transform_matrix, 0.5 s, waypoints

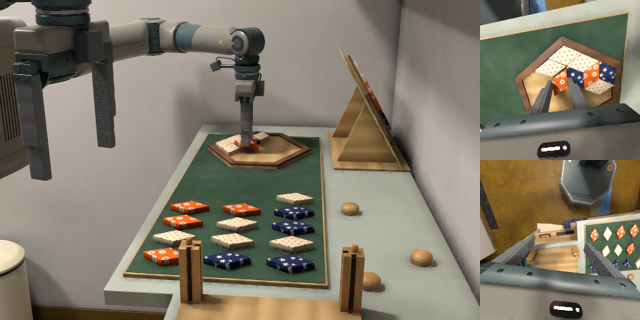R 475 -216 263, 0 0 -100, 0 100 0, 128. L 410 585 49, -1 0 -100, -25 97 0, 40. Base. Camera 940 -812 500, -35 88 -32, 93 37 0
right matrix: -1.000 0.000 -0.004 0.475 0.000 1.000 0.000 -0.216 0.004 0.000 -1.000 0.263; gripper: 0.128
left matrix: -0.969 -0.247 -0.005 0.410 -0.247 0.969 0.002 0.585 0.004 0.003 -1.000 0.049; gripper: 0.040
base: 0.000 0.000 0.000

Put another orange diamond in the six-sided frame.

right matrix: -1.000 0.000 -0.004 0.474 0.000 1.000 0.000 -0.217 0.004 0.000 -1.000 0.263
left matrix: -0.969 -0.247 -0.004 0.405 -0.247 0.969 0.002 0.585 0.003 0.003 -1.000 0.044; gripper: 0.030
